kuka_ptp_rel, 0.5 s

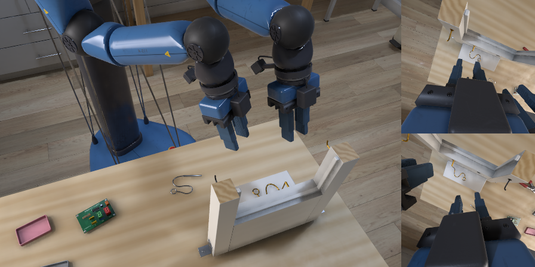R joints -15 22 92 0 -94 4, 613 -72 295, 33 9 -94, 19 -98 -3, 31. L joints -17 33 72 -1 -84 4, 682 38 286, 35 -8 -93, -22 -98 0, 28. Torso joints 845. Base. Camera 857 -413 832, -44 43 -79, 69 72 1

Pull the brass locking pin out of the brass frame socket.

R: PTP_REL {A1 0.57, A2 0.37, A3 -1.16, A4 0.14, A5 0.56, A6 -7.40}
L: PTP_REL {A1 -1.39, A2 4.09, A3 -7.48, A4 -0.02, A5 3.42, A6 -9.05}
